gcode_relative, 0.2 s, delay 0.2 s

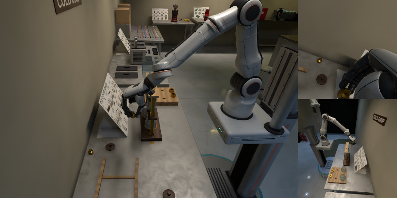R 641 31 254, 1 -1 -100, 94 -34 1, 17, tips 21 45 176, 34 84 178, 9 84 178, -14 61 79, -31 60 72. Base. Camera 622 829 840, -7 -85 -53, -100 6 3

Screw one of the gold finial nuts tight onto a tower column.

G91 G1 X-14.1 Y-10.5 Z27.2 A0.4 B-0.2 C4.7 S2.5
